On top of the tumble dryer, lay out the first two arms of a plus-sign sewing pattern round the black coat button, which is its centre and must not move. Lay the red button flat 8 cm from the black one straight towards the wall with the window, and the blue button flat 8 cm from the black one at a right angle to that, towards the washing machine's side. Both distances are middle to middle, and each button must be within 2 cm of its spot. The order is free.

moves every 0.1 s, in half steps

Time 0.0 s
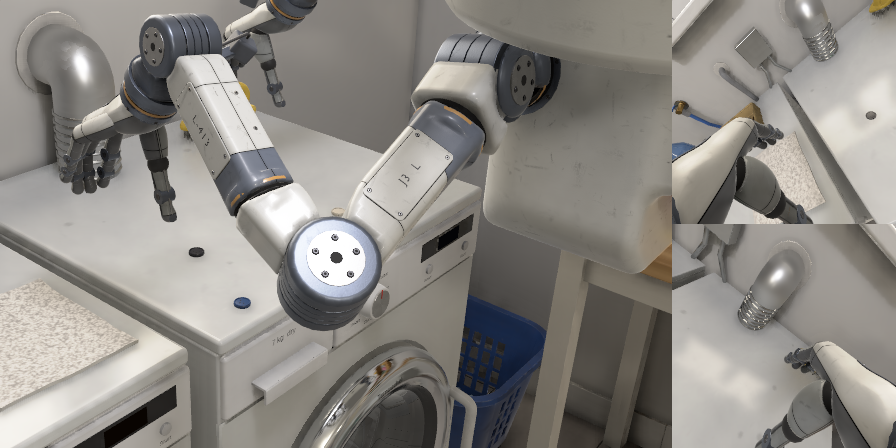C527 R472611575500600501422499562096t515488623i521606624m504606625r487607622l472604602e552558594 L450611483501600500578499438096t515512623i521394624m504394625r487393622l472396602e503600425

hold
Lm500502500
Li498500500m500519499r500511501l500502501
Li496500500m500544485r500542494l502524507
Li495500500m501555462r502563467l506554496
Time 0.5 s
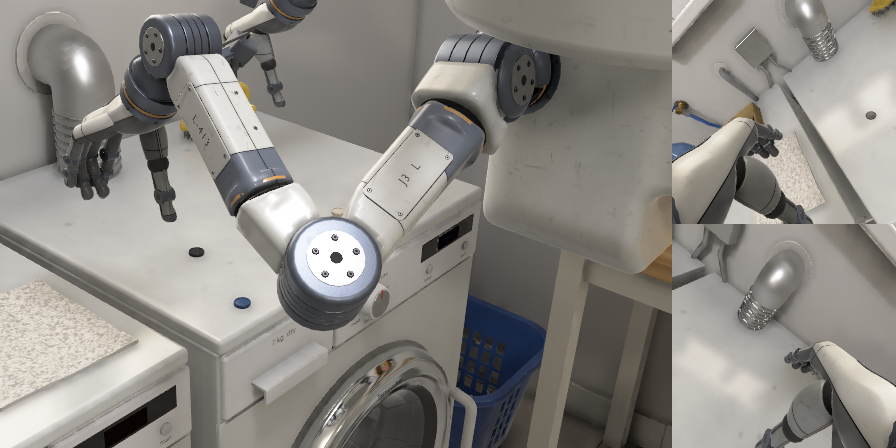C527 R472611575500600501422499562096t515488623i521606624m504606625r487607622l472604602e552558594 L450611483501600500578499438091t515512623i519395624m504417622r487411622l472403606e503600425

Lm502540457r503550448l507561468
Li498500500m502517470l505538455
Lm501504488l501511465
Lm500501494l500500486
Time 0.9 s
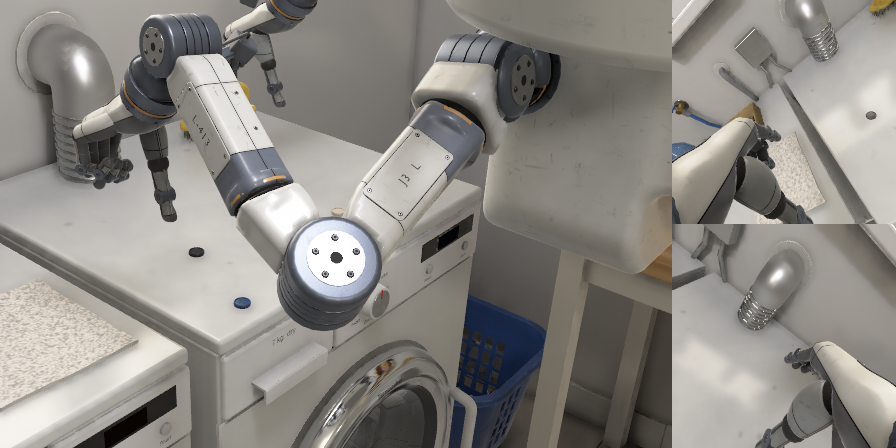C527 R472611575500600501422499562096t515488623i521606624m504606625r487607622l472604602e552558594 L450611483501600500578499438072t515512623i516395624m506456579r490460571l479463566e503600425

Lt500499500i500501500m500500495r500499495l500498494
R505500506 L508506504500504500500t500488501i500511501
R514500517 L520514512500510500500t500486501i500513501
R525500529 L537524521500518500500t500487499i500515495r500500499
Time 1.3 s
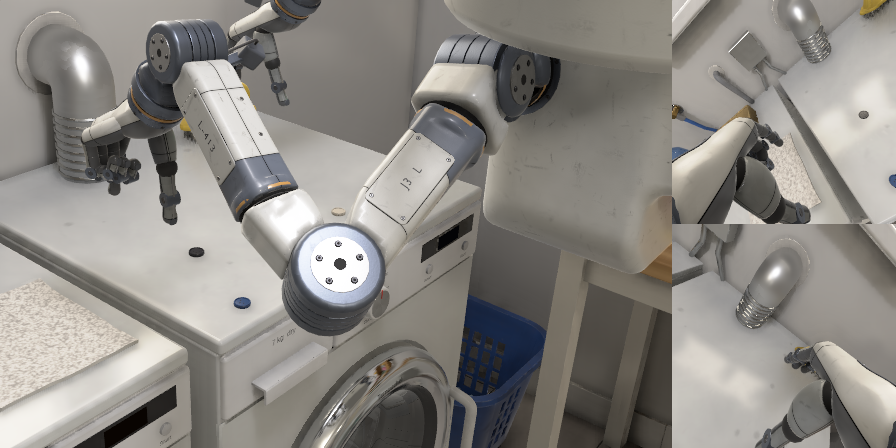C527 R475611577500600501422499562096t515488623i521606624m504606625r487607622l472604602e553558595 L453613485501600500575499434053t515500624i515407625m506456574r490459566l478461560e504602425

R531500539 L551536530500526500500t500489493i500514487
R528500536 L561548535500532500500t500487485i500513484
R523500527 L569556538500534500500t501490484i501510488
R513500515 L569562538501534502500t501489489i501509495
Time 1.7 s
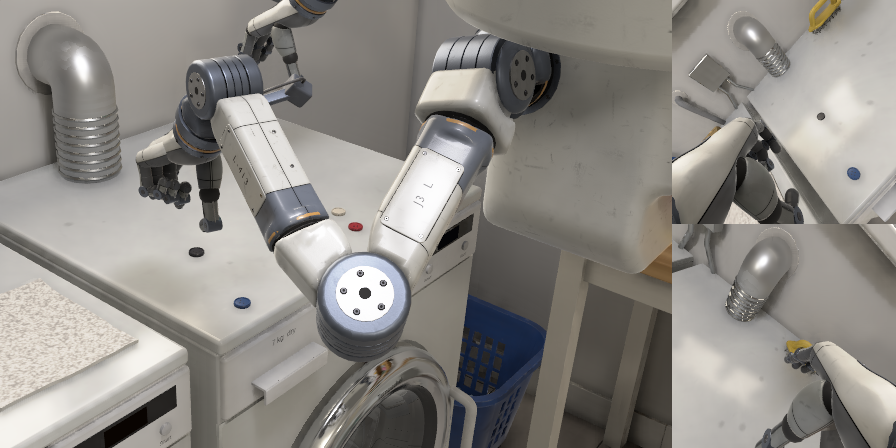C527 R480611584500600501422499562096t515488623i521606624m504606625r487607622l472604602e560558601 L467624492500600499557499418030t516485609i516424608m506456574r490460566l479461560e511609425

L564568535501532502500t500498498i500499500
L550566528500526500500t500491498i501507498m500500498r500500498l500500498
R500500500 L539562522500522500500t500496499i500503499m500500499r500501500l500501500
L524550513500516500500m500500501r500500501
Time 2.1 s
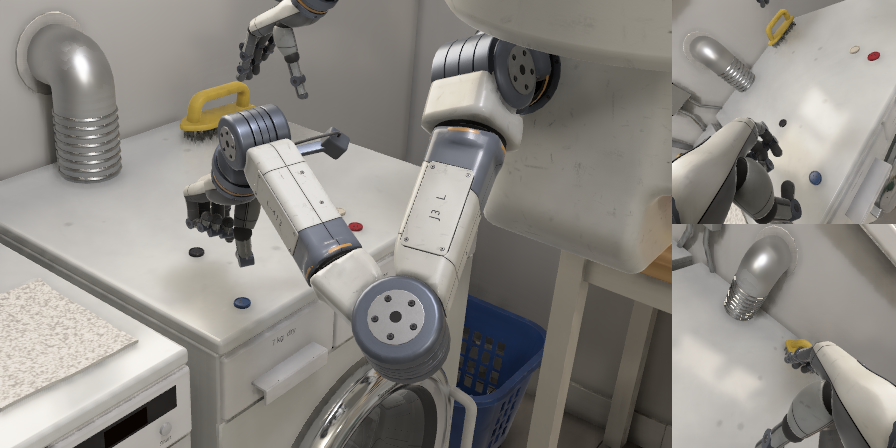C527 R480611585500600501422499562096t515488623i521606624m504606625r487607622l472604602e561558601 L477638498499600500540500408019t516477606i517430607m506456573r490460566l478461559e520614425

L512538505500510500500t500502499i500501500m500500501r500500501
L504524502500506500500t500496499i501506498m500500499r500499498l501499498
Lt501499500i500500501m500500501r499500500l501499500
L500502500t500497500i500502500m500500499r500500499l500500499
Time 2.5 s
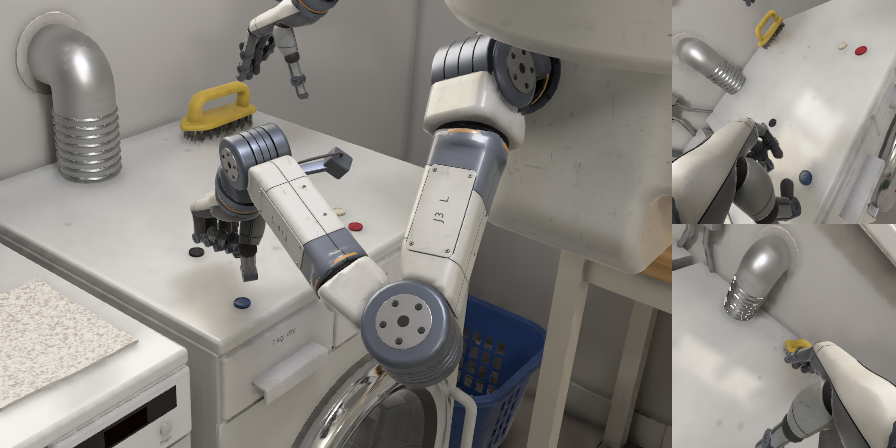C527 R480611585500600501422499562096t515488623i521606624m504606625r487607622l472604602e561558601 L478642498500600500537500407016t516476606i517433606m506457574r490460565l479461559e523615425

Lt500501501i499496502m500500501r500500501l500500501
Li500498500
L500508500
L500524500i500499500
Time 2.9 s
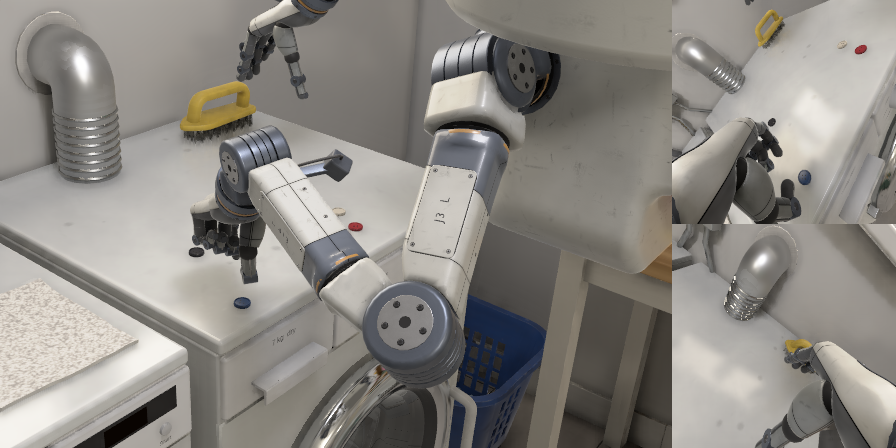C527 R480611585500600501422499562096t515488623i521606624m504606625r487607622l472604602e561558601 L478644498500600500537500407018t516476607i517430607m506457574r490460566l479461559e523616425

L500538500
L500546500
L500544500
L500540500
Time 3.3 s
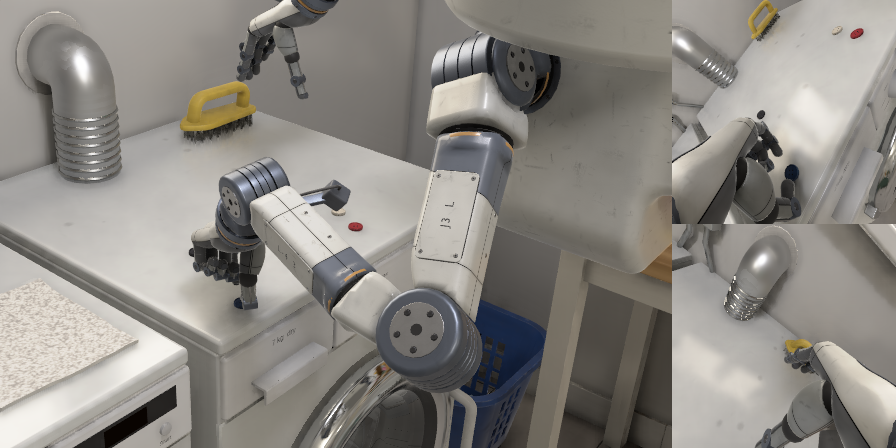C527 R480611585500600501422499562096t515488623i521606624m504606625r487607622l472604602e561558601 L478653498500600500537500407018t516476607i517429608m506457574r490460566l479461559e527617426

L500530500
L500520500
L500512500
hold
Lt501499500i500501501
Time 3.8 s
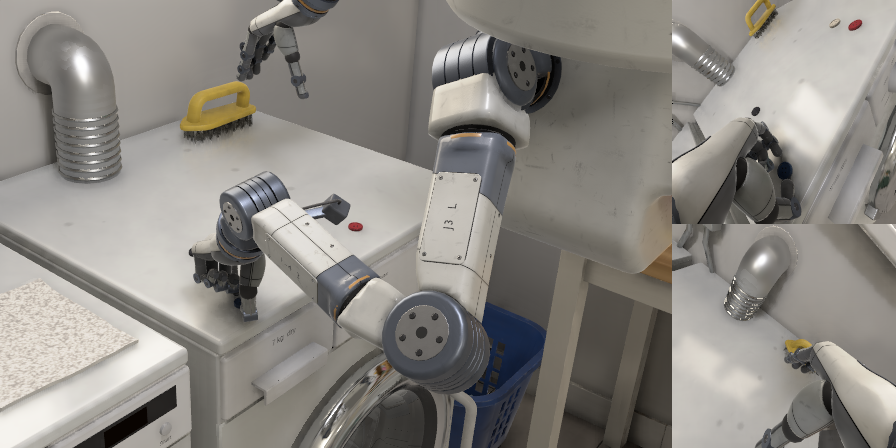C527 R480611585500600501422499562096t515488623i521606624m504606625r487607622l472604602e561558601 L477656499499600500537500407018t516476606i517430607m506457574r490460566l479461559e528618427

Lt501495500i500504501
hold
Li501504500
Li500504501
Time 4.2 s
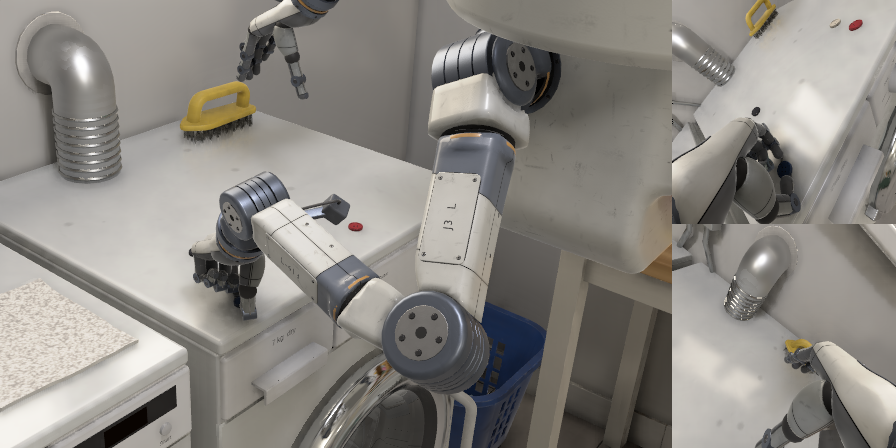C527 R480611585500600501422499562096t515488623i521606624m504606625r487607622l472604602e561558601 L477656499499600500537501407012t517472606i518434607m506457574r490460566l479461559e528618427

Li500504501
Lt500503501i500504501
Li501504501
Li501504501
L502506496i500504501
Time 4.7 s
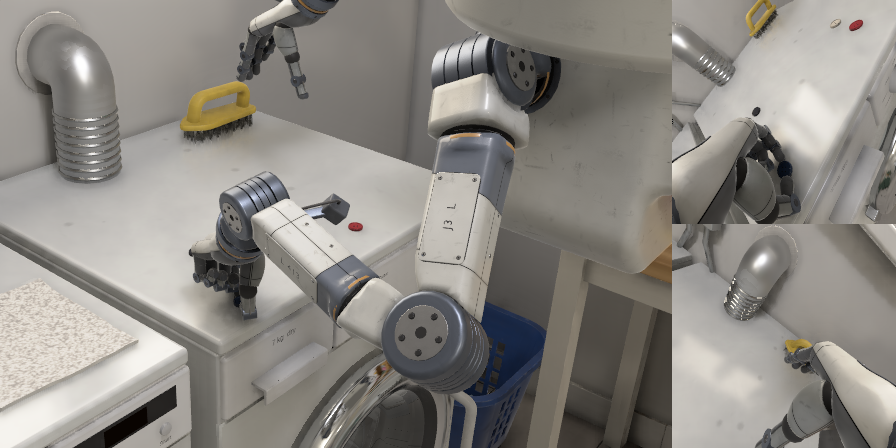C527 R480611585500600501422499562096t515488623i521606624m504606625r487607622l472604602e561558601 L477656499499600501537501407011t517473606i518438607m506457574r490460566l479461559e528618427

Li500504500
Li500505500
Lt500499500i500500501
Lt500497499i500501499m500500498r500500499l500500499
Lt500495499i500502499m500500497r500500497l500500497
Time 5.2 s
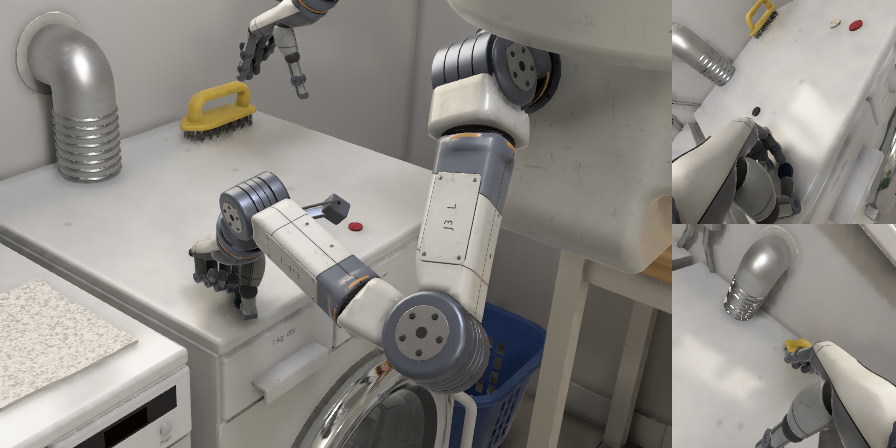C527 R480611585500600501422499562096t515488623i521606624m504606625r487607622l472604602e561558601 L477656499499600500537501407010t517473606i518441607m506457574r490460566l479461559e528618427

L500502497i500504499m500500497l501500497
L502492499i501504499m500500497r500500497
L500484500i501505498m500500497r500500497l501499498
L500478500
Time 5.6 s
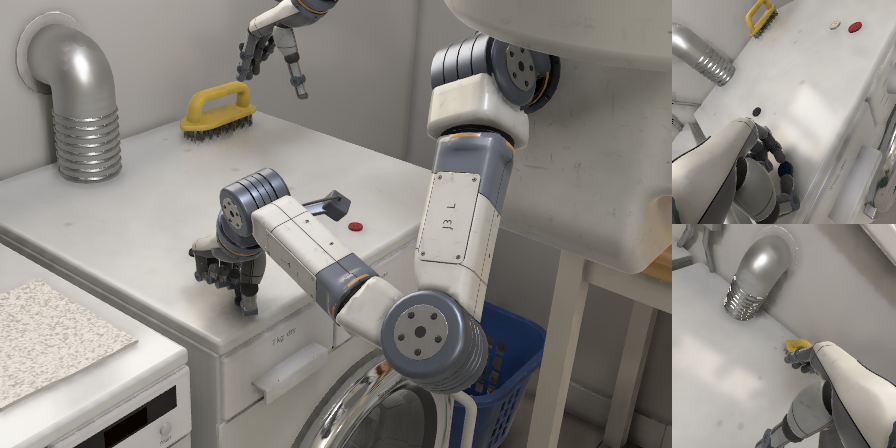C527 R480611585500600501422499562096t515488623i521606624m504606625r487607622l472604602e561558601 L478655498500600500537500407008t517471607i518439608m506456570r490460562l479460556e528618426

L500478500m500500497r500500497l500500498
L500480500t500499498m500500497l500500498
L497484500
Lm500499498r500499498l500499498
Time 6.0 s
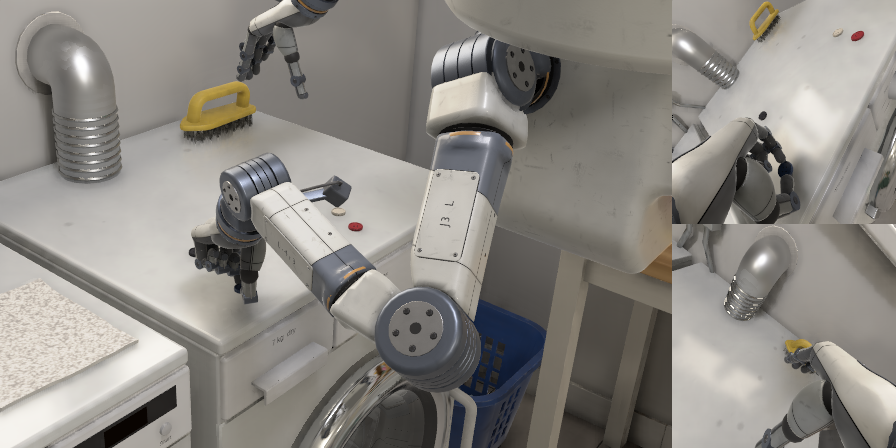C527 R480611585500600501422499562096t515488623i521606624m504606625r487607622l472604602e561558601 L478651498500600500537500407009t518472606i518440608m506456566r490460559l479460554e526617426

hold
hold
L490490506500498500500m500500499r499499499
L476482512500494500500
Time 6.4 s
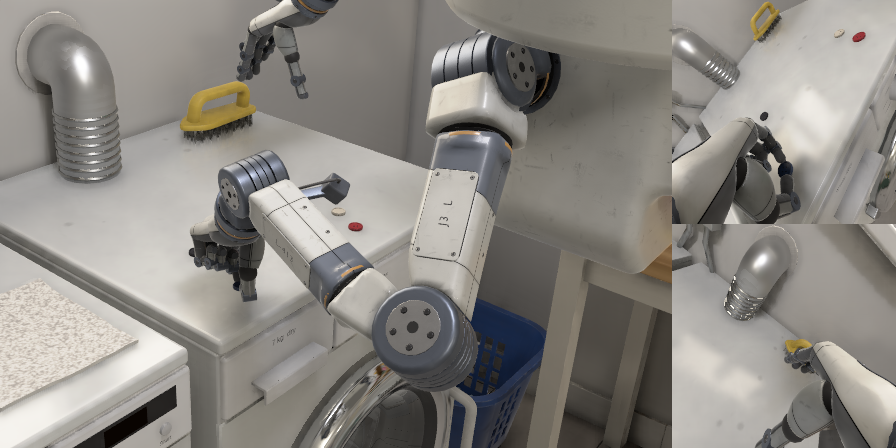C527 R480611585500600501422499562096t515488623i521606624m504606625r487607622l472604602e561558601 L477649499500600500537500407009t518472606i518440608m506455565r490459558l479459552e525617426

L456482522500488500500
L439484530500482500500
L426490539500478500500
L421498540500478500500
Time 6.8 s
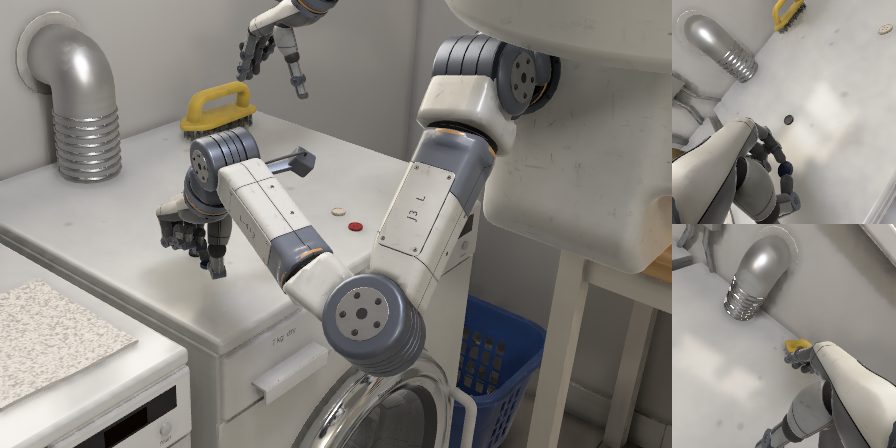C527 R480611585500600501422499562096t515488623i521606624m504606625r487607622l472604602e561558601 L464646505500600499549500413009t518472606i518440608m506456564r490458557l478459552e513618433

L427506538500478500500
L438514535501482502500
L448524528501486502500
L460532521501488502500
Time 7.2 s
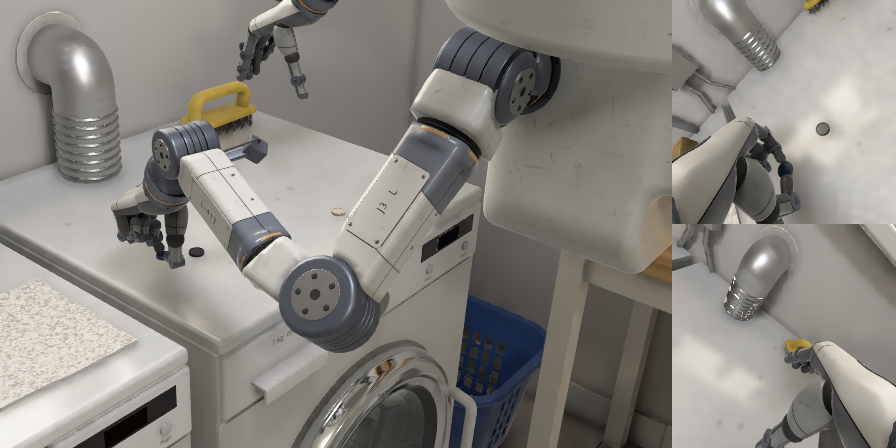C527 R480611585500600501422499562096t515488623i521606624m504606625r487607622l472604602e561558601 L450649512500600499560499420009t518472606i518440608m506456564r490458557l478459552e504620443

L476534512501492502500
L488532508501496502500
L494528502
L500518500t499499500i501504498
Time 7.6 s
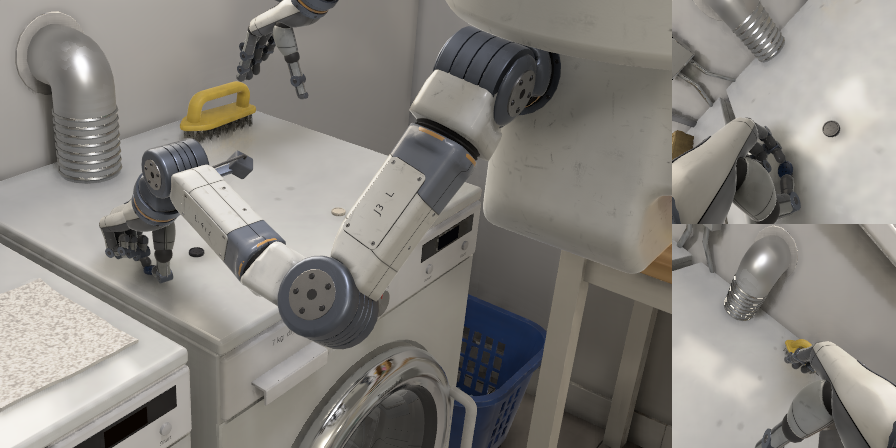C527 R480611585500600501422499562096t515488623i521606624m504606625r487607622l472604602e561558601 L446655514500600500564500423009t518472606i518440608m506456564r490458557l478459552e504622447

Li500502499
Lt500501500i500499501
Lt500504501i500496501
Lt500506501i500494500
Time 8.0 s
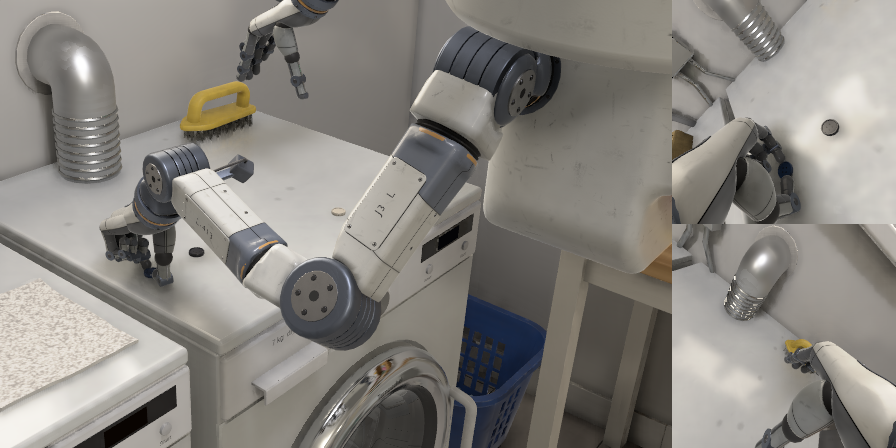C527 R480611585500600501422499562096t515488623i521606624m504606625r487607622l472604602e561558601 L446656514500600500564501423011t517473607i518439608m506456564r490458557l478459552e504622447

Lt499507500i498488500m500501504r500500503l500501503
Lt499508500i498488500m500500506r500501504
Li498491500m500500506r500501503
L501500502t499504500i499494500m500500505r501502504l500500502
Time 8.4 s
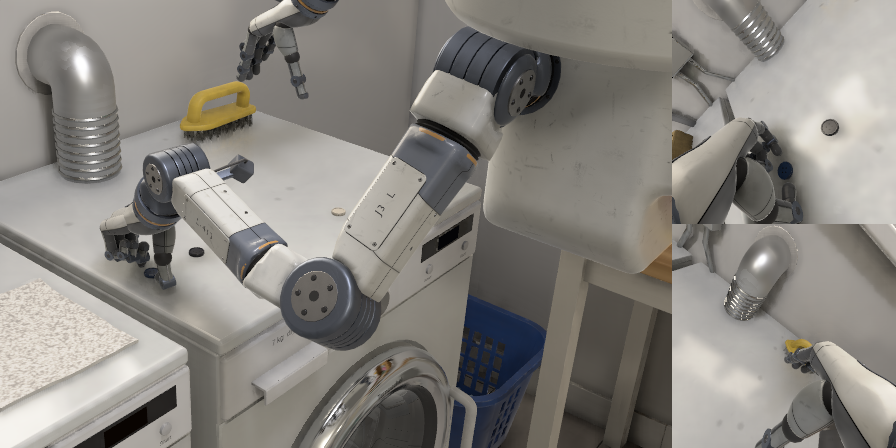C527 R480611585500600501422499562096t515488623i521606624m504606625r487607622l472604602e561558601 L446656514500600500564501423024t517481606i517427607m506456570r490459561l478460555e504622447

L505488503t499500500i499500500m500500504r500501505l501501505
L515472508t500496499i501505499m500500501r500500503l501501503
L535460520500502500500t501495499i501507499m500500497r500499498l501500499e501504507
L558460535500504500500t501496500i500502500m500500501r500500501l500500501
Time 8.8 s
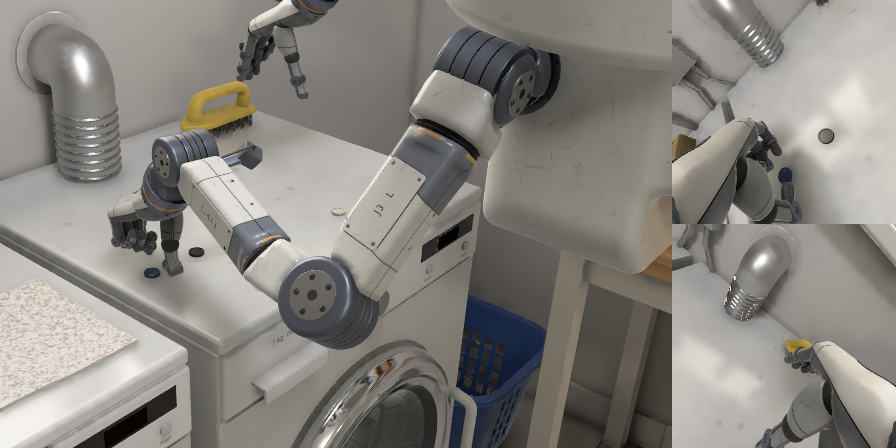C527 R480611585500600501422499562096t515488623i521606624m504606625r487607622l472604602e561558601 L450651516500600500563500422021t516479606i517430607m506456572r490460564l479461558e504622447

L574466544500506500500t500500501
L587472550500506500500t500498500i500502500m500500499r500499500l501500500
L592478553500506500500t500501500i500501500m500500501r500499501l500500501
L593482555499506498500t500498499i500503499m500500499r500500499l500500499
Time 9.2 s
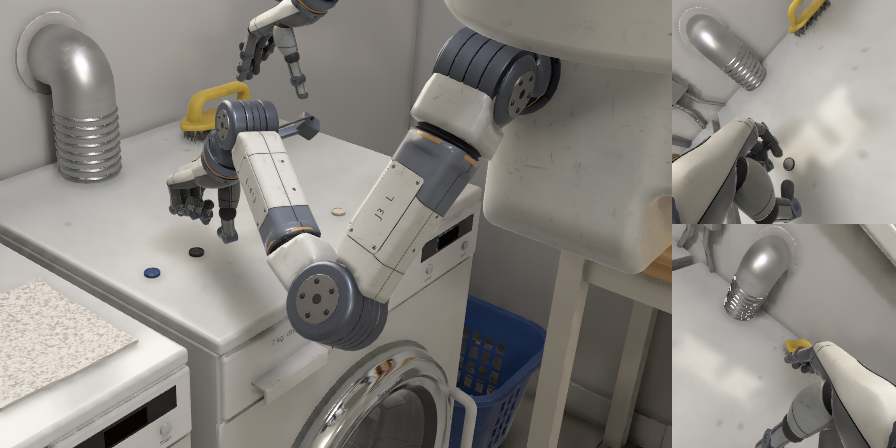C527 R480611585500600501422499562096t515488623i521606624m504606625r487607622l472604602e561558601 L468645527499600500560501420018t516477606i517431607m506456572r490459565l479461558e506625452

L589486553500506497500t501500500i499498501m500500502r500500501l500500501
L589488553502506499500
L592492553500506500500t500500501i500498501r500500501
L593492555500506500500
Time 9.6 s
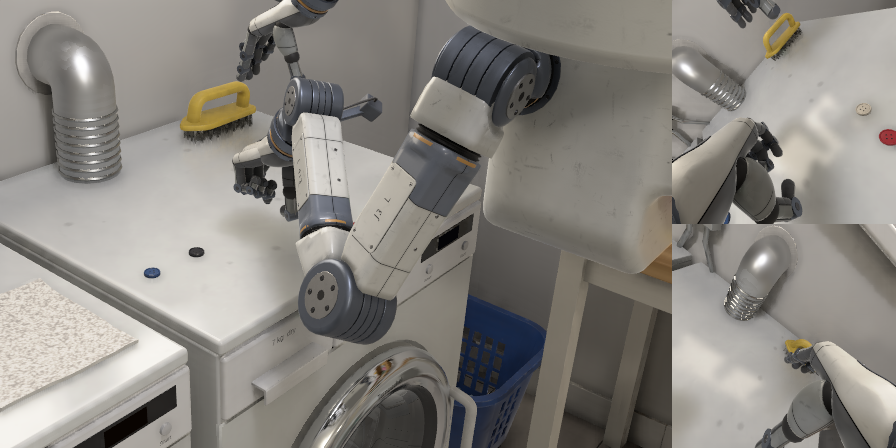C527 R480611585500600501422499562096t515488623i521606624m504606625r487607622l472604602e561558601 L488643538499600500557500418019t517477606i517430608m506456574r490460566l479461559e509630462

L593494555500506500500
L589496553500506500500
L577500545500506500500
L565502537500506500500
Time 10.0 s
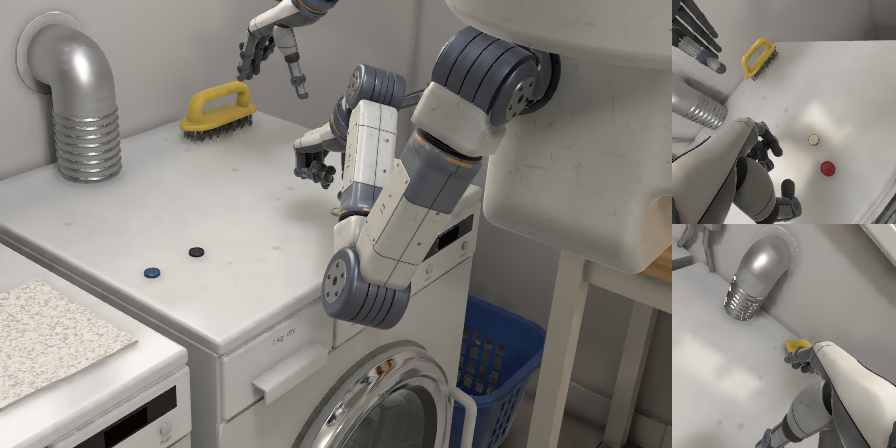C527 R480611585500600501422499562096t515488623i521606624m504606625r487607622l472604602e561558601 L507642549499600500553500415018t517476607i517430608m506456574r490460566l479461559e515633475

L546506527e506502526
L531508518e490496513
L516506510e488494505
Le496498498
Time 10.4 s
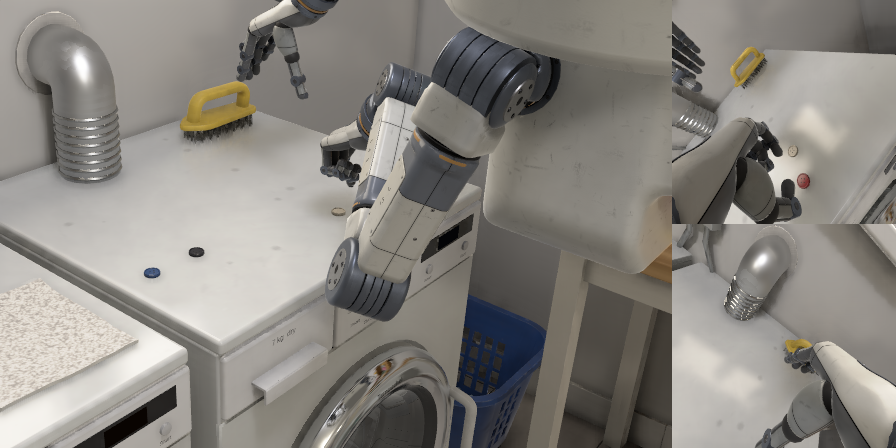C527 R480611585500600501422499562096t515488623i521606624m504606625r487607622l472604602e561558601 L514643554499600500552500415018t517476607i517430608m506456574r490460566l479461559e515633479

hold
hold
L496514495
L491530492
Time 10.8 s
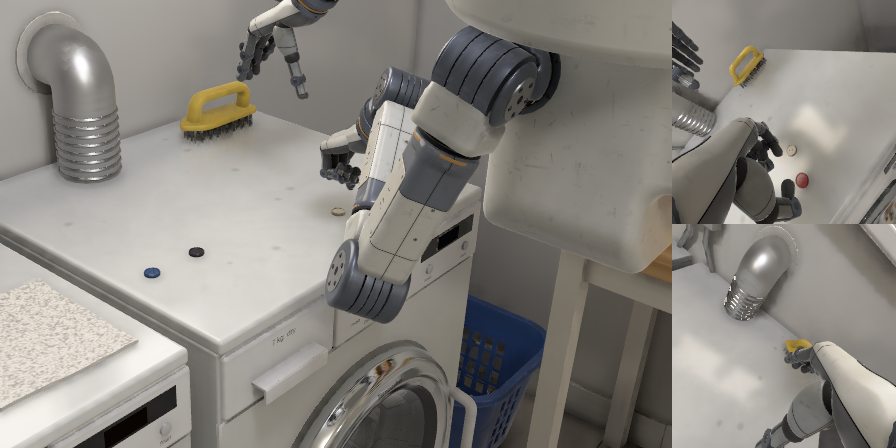C527 R480611585500600501422499562096t515488623i521606624m504606625r487607622l472604602e561558601 L514645553499600500552500415018t517476607i517430608m506456574r490460566l479461559e515633478

L492544491
L496550495500502500500
L499546498
L499536498
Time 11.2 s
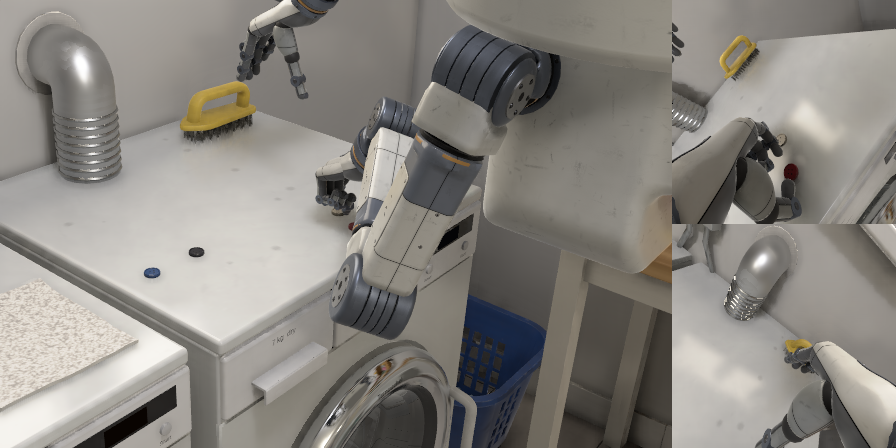C527 R480611585500600501422499562096t515488623i521606624m504606625r487607622l472604602e561558601 L513654552500600500551500414018t517476607i517430608m506456574r490460566l479461559e516634471

L500528500
L500518500
L502510499
Lt500501500
Lt501495500i500505500
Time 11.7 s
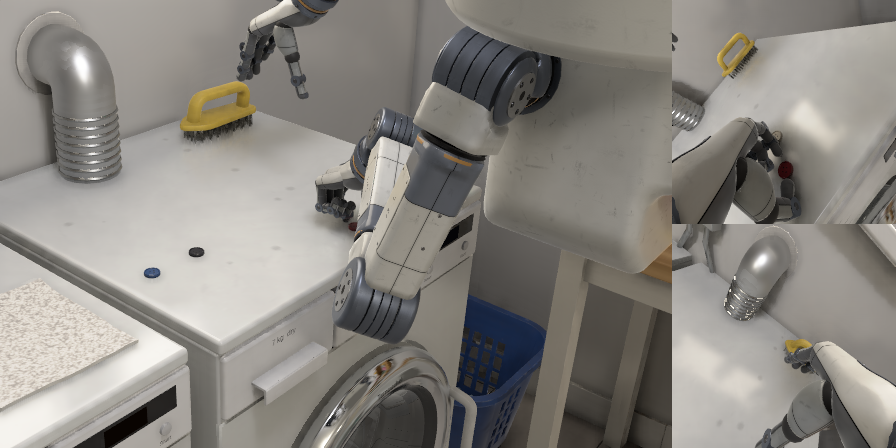C527 R480611584500600501422499562096t515488623i521606624m504606625r487607622l472604602e561558601 L513657552499600500551501414018t516476606i517430607m506456574r490460566l479461559e517634469

hold
Lt501496501
Lt501498501i501504501
hold
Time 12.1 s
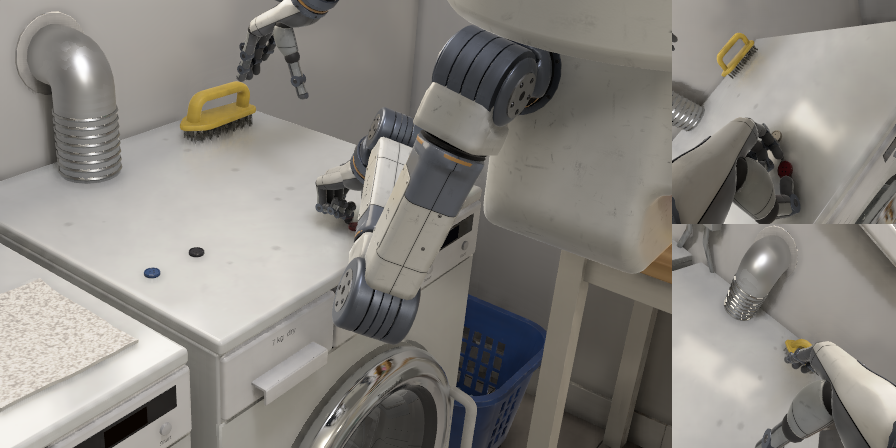C527 R480611584500600501422499562096t515488623i521606624m504606625r487607622l472604602e561558601 L513657552499600500551501414012t517473606i518435607m506456574r490460566l479461559e517634469

Lt500502501i500504501
Lt500503501i500504501
Li500504501
Li500504501
Li500504501
Li500504501
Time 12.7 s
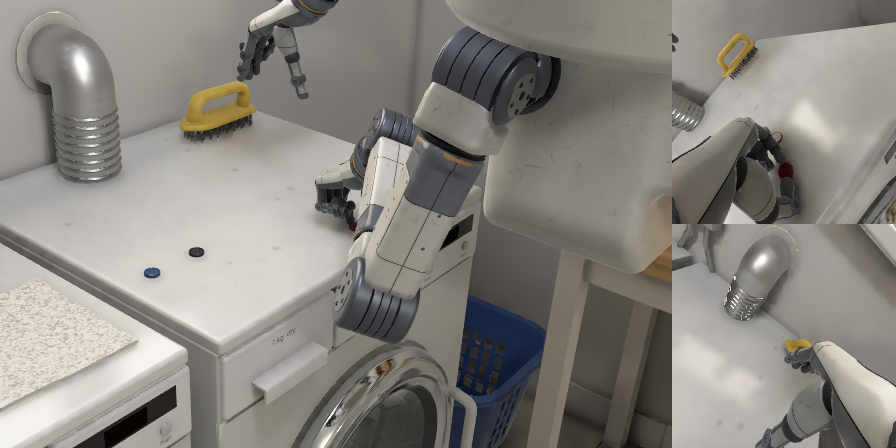C527 R480611585500600501422499562096t515488623i521606624m504606625r487607622l472604602e561558601 L513657553499600501551501414011t517475606i518442608m506456574r490460566l479461559e517634469

Li500500501
Lt500497499i500501499m500500499r500500499l500500499
Lt501496499i501502498m500500497r500500497l501500497
L500504497
L500496497i501504499m500500497r500500497l501500497
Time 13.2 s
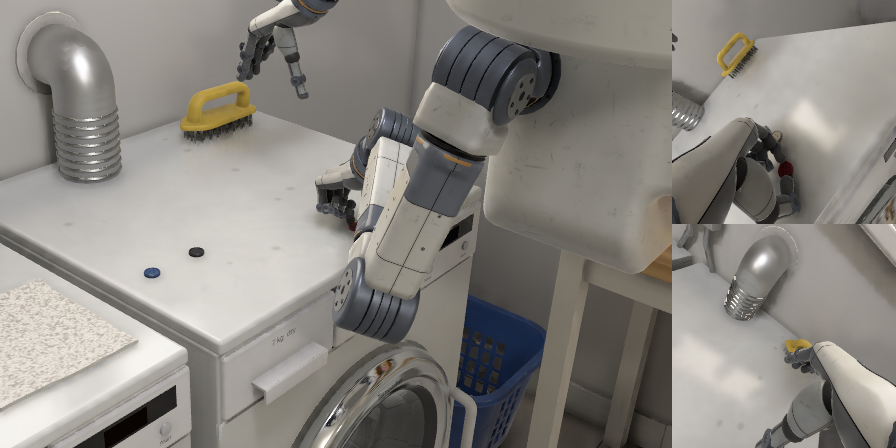C527 R480611585500600501422499562096t515488623i521606624m504606625r487607622l472604602e561558601 L513657552499600500551500414009t517473606i519440607m506456571r490460563l479461557e517634469

L500488500m500500497r500500497l500500498
L500480500
L500478500i500505498m500500497r500500497l500499498
L500478500
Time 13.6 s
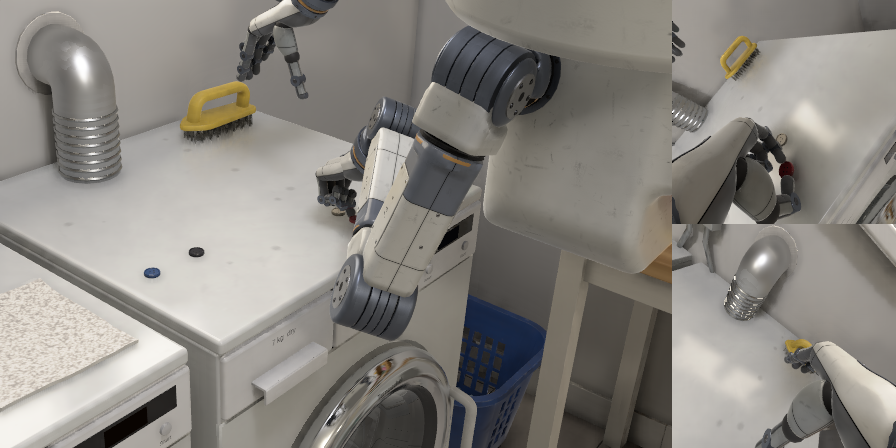C527 R480611585500600501422499562096t515488623i521606624m504606625r487607622l472604602e561558601 L513653552500600500551500414009t518473606i518441608m507456568r490460560l479460554e516634471

L500482500t499499499m500500497r500499498l500499498
hold
hold
Lt499498499m500499499r499499499l500499499
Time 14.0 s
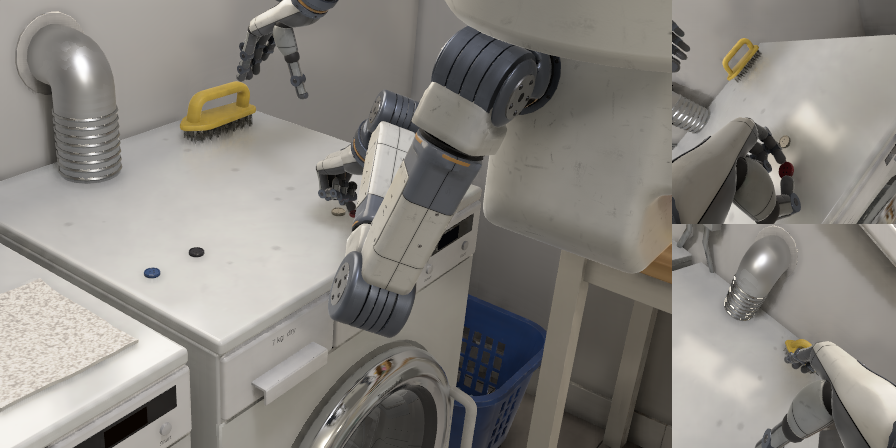C527 R480611585500600501422499562096t515488623i521606624m504606625r487607622l472604602e561558601 L513651552499600500551500414009t517473606i518441608m507456565r490459558l479459553e516634472

hold
L492496499500498500500
L480490498
L459486495500496500500
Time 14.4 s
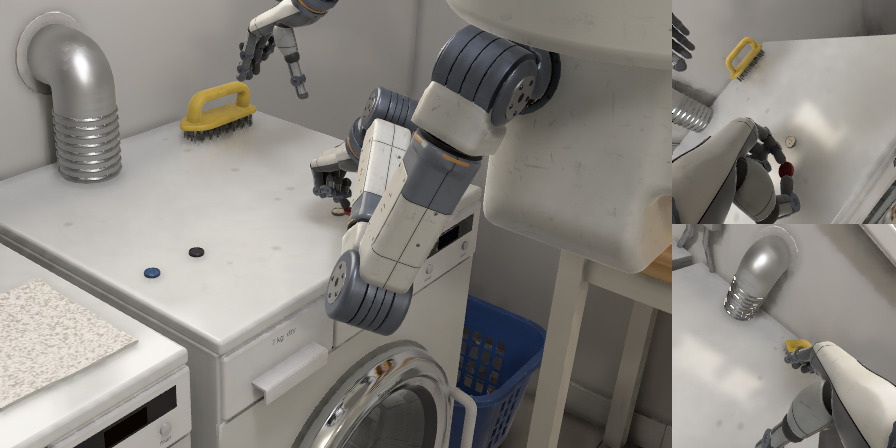C527 R480611585500600501422499562096t515488623i521606624m504606625r487607622l472604602e561558601 L511650552499600500552500415010t517473607i518441608m507455565r490458558l478459552e515633472

L437486490499492498500
L419488488499490498500
L409490485500490500500
L401492485501490502500
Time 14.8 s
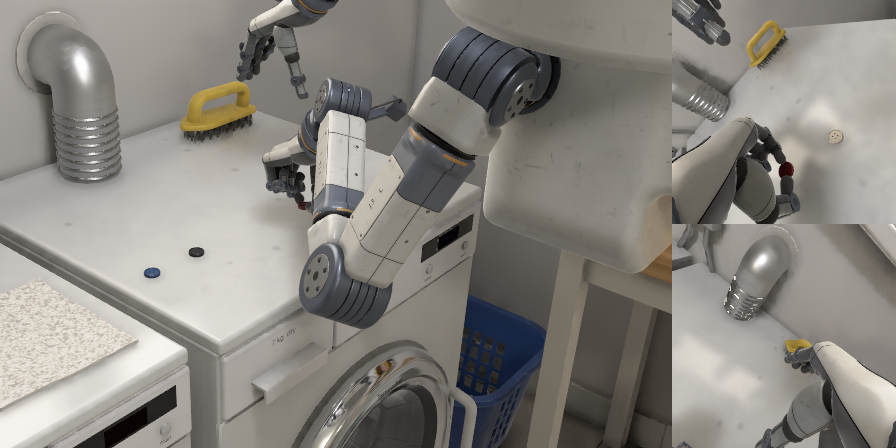C527 R480611585500600501422499562096t515488623i521606624m504606625r487607622l472604602e561558601 L492647549500600499558500419010t517473607i518441608m507455565r490458558l478459552e508630470

L401496485500488500500
L402500486500488500500
L402502486501490502500
L401504485501490502500
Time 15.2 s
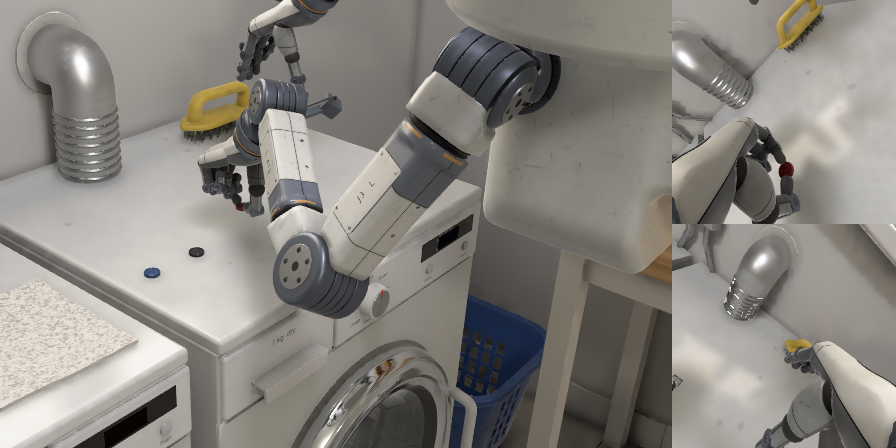C527 R480611585500600501422499562096t515488623i521606624m504606625r487607622l472604602e561558601 L470647546500600500565500424010t517473607i518441608m507455565r490458558l478459552e502626468

L406506485500488500500
L413510487500490500500
L420514489500490503500
L434518490500492503500
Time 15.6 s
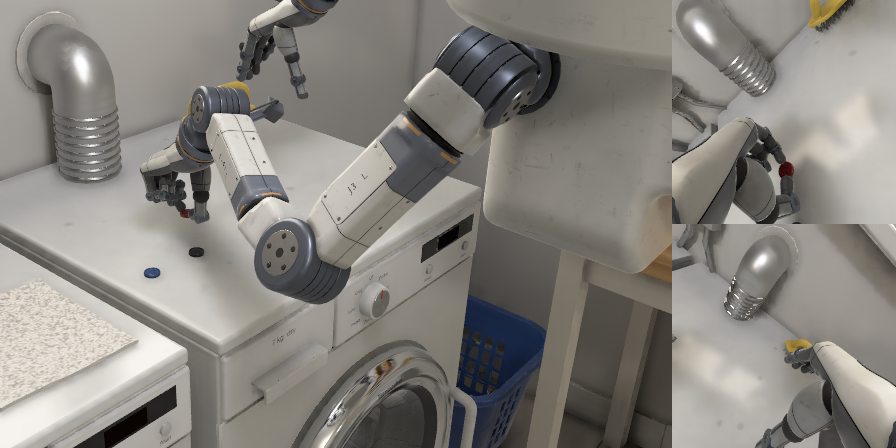C527 R480611585500600501422499562096t515488623i521606624m504606625r487607622l472604602e561558601 L451650543500600500570500429010t517473607i518441608m507455565r490458558l478459552e497622469

L445522491501494502500
L457526492500496500500
L472530495
L486526499500498503500
